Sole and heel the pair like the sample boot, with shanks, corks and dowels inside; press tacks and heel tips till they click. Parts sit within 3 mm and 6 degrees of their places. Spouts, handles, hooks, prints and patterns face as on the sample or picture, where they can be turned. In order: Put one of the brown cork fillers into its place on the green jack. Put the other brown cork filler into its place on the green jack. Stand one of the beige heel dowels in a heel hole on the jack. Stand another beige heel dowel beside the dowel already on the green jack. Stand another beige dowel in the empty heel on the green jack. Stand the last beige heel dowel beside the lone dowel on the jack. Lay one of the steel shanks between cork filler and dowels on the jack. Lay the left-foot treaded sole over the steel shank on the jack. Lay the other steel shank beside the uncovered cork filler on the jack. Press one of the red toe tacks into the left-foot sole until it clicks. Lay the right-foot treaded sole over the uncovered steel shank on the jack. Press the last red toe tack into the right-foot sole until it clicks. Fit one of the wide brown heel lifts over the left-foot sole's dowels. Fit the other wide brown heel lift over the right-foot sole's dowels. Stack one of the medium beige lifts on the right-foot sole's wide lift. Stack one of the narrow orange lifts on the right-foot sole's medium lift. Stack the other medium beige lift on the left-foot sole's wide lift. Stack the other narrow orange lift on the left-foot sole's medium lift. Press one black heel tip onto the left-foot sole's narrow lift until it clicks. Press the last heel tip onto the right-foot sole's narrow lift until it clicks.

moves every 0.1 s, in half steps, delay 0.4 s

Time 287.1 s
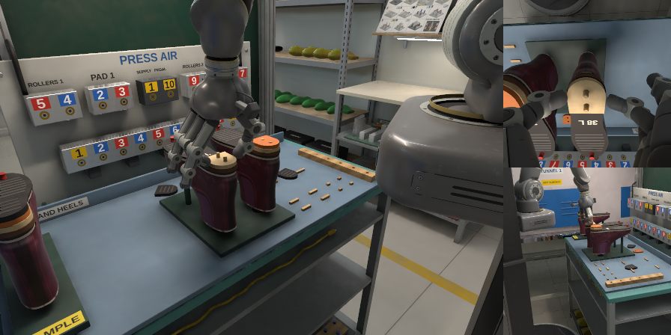C525 R483565403493599512418501442054t500460664i530595676m500537663r470595677e542417377

R453476551496506497500t500489514i500517490m500511515r500517490
R437486567496508497500i500516489r500515489
R429496577496510499500i500513490r500511492
R426504581496510499500i500510492r500510492
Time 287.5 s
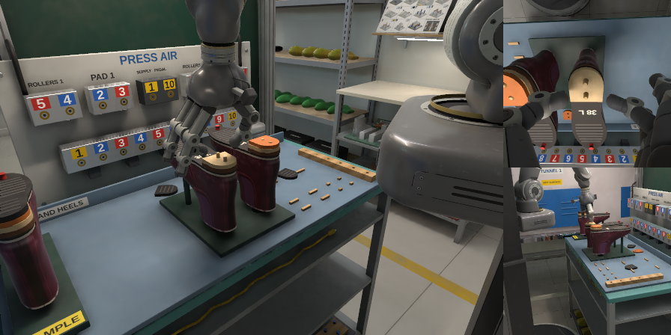C525 R481559405494599512418502442053t500462662i530602673m500538664r470602673e546415377

R426508583498508500500r500506495
R428512583498508500500
R430518584498508500500t500499500
R435524587498506502500t500499500r500502498
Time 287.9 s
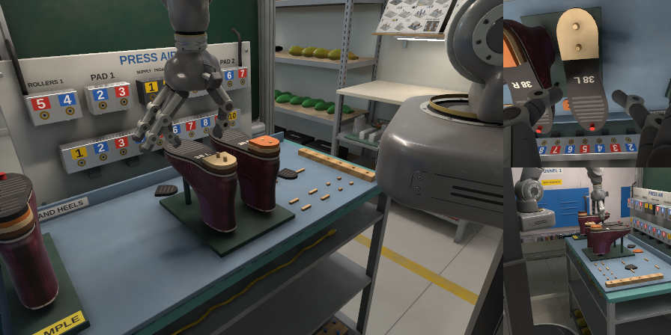C525 R467557420496600509415501448075t500450676i530621660m500549678r470620661e538420384

R448534583498502502500
R463546580498500500500
R480562578498496500500
R496576577498492502500
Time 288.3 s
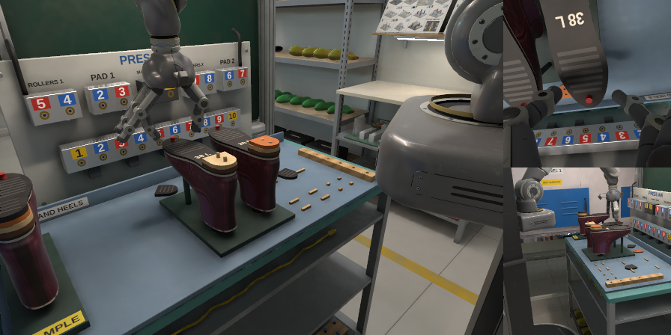C525 R451560439498600507412502453076t500450676i530624657m500548678r470623659e525431395

R512584572498492502500
R520588563498494502500
R524592554498494500500
R528590544498494500500
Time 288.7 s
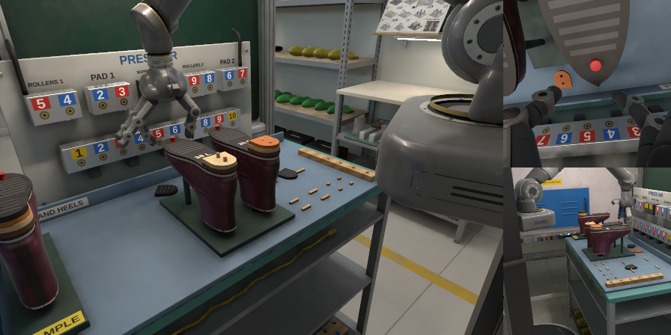C525 R444572456499600504412501452076t500449676i530624657m500548678r470623659e515447408

R528580534498498502500
R522566523500504502500
R512548511
R505530503500502500500
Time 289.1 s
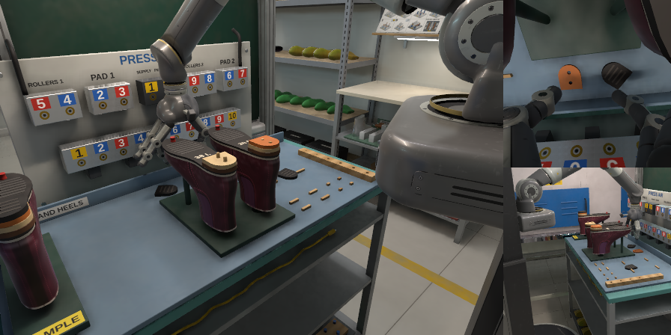C525 R448592470500600501415501448076t500449676i530624657m500548678r470623659e513463421

hold
R502502502
hold
hold
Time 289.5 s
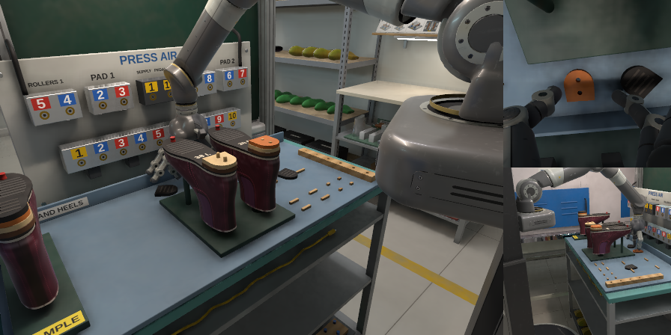C525 R452605474500600500414500449076t500449676i530624657m500548678r470623659e513473427

R500504500t500498500m500502500
R500508500
R500514500
R500516500
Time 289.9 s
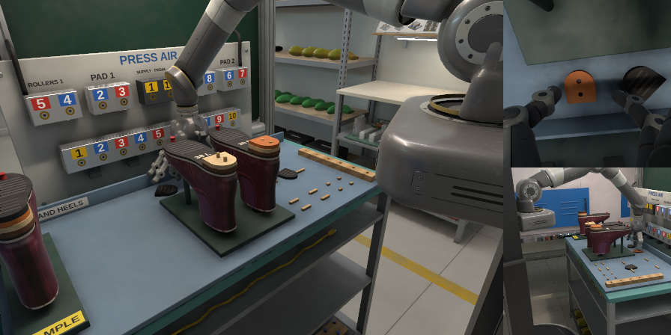C525 R452606475500600500414500449076t500449676i530624657m500548678r470623659e513475427

R500514500
R500510500
R500508498
R500506498
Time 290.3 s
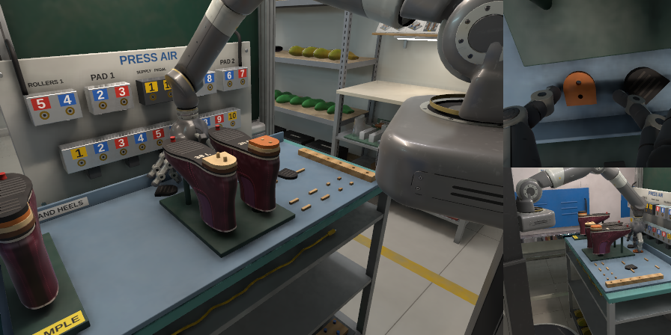C525 R452608475500600500414500449079t500448676i530624657m500550678r470623659e512476428

hold
R502502500
Rm500499500r500502498
R500502500t500506499i500498501m500490499r500501499
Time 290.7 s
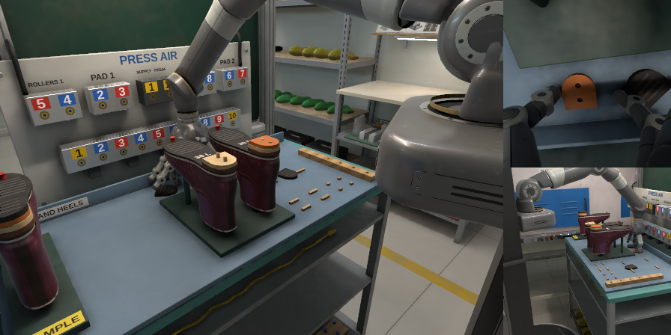C525 R452611475500600500414500449079t500448676i530624657m500550678r470623659e512478428

Rt500516498i500494505m500476497r500498502
Rt500525496i500493506m500463492r500495504
Rt500521496i500492506m500474493r500492507
Rt500492500i500505496m500518502r500505496
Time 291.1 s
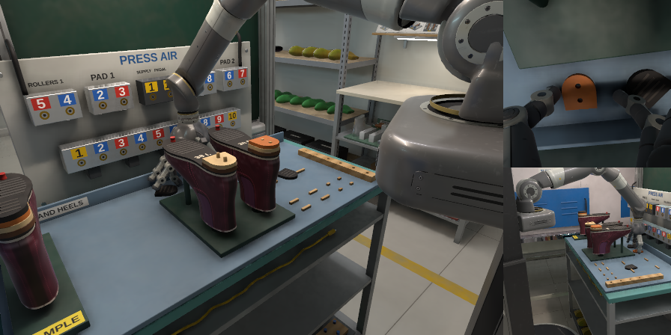C525 R452611475500600500414500449079t500448676i530624657m500550678r470622659e512478428

R498506498t500492500m500516501
R496508497500498500500t500494500i500503497m500510500r500506495
R495506497t500499500i500497502r500500499
R495506495500498502500t500501500i500496503r500499501
